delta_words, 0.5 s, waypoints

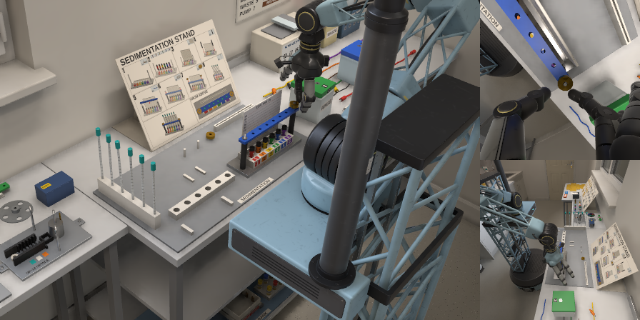R 251 1013 1650, -1 100 0, -19 0 98, 32, tips 0 -29 176, 30 124 157, 0 25 178, -30 122 160. Camera 1952, 4 60 80, 100 -6 0

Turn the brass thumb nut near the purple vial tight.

R left 20 away 15 tipaway 0 open 1t500500500i500500500m500502500r500504496
